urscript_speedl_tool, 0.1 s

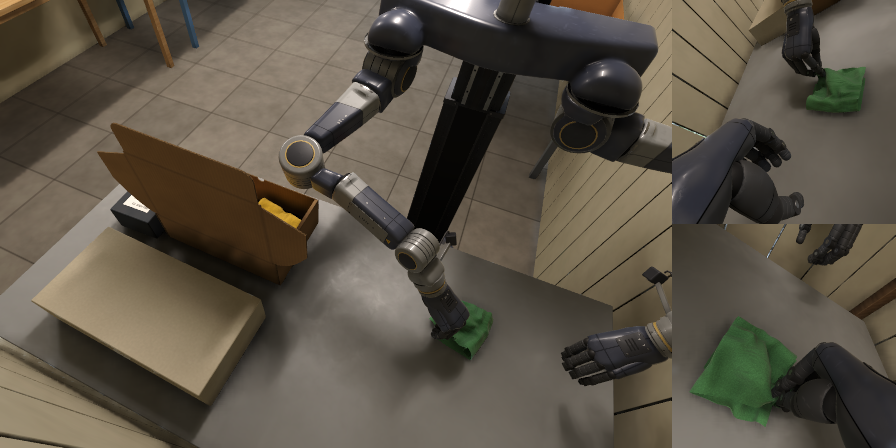R 276 823 322, 0 100 0, 73 0 -68, 0, tips 12 49 124, 22 53 126, 3 46 125, -13 47 121, -28 49 109. L 518 740 218, 0 100 0, 99 0 14, 40, tips 15 -19 124, 21 -74 126, 4 -74 126, -12 -75 122, -27 -77 109. Base. Camera 1642, 3 81 59, 100 -4 0

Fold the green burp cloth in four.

speedl(in_tool([-0.035, -0.005, 0.025, -0.07, 0.00, -0.44]), a=5) # right
rq_move(255) # right
set_thumb([0.000, 0.000, 0.000]) # right
set_index([0.000, 0.000, 0.000]) # right
set_middle([0.000, 0.000, 0.000]) # right
set_ring([0.000, 0.000, 0.000]) # right
set_little([0.000, 0.000, 0.000]) # right
speedl(in_tool([0.000, 0.000, 0.000, 0.00, 0.00, 0.00]), a=5) # left
rq_move(149) # left
set_thumb([0.000, 0.000, 0.000]) # left
set_index([0.000, 0.000, 0.000]) # left
set_middle([0.000, 0.000, 0.000]) # left
set_ring([0.000, 0.000, 0.000]) # left
set_little([0.000, 0.000, 0.000]) # left
set_base([0.000, 0.000, 0.00])
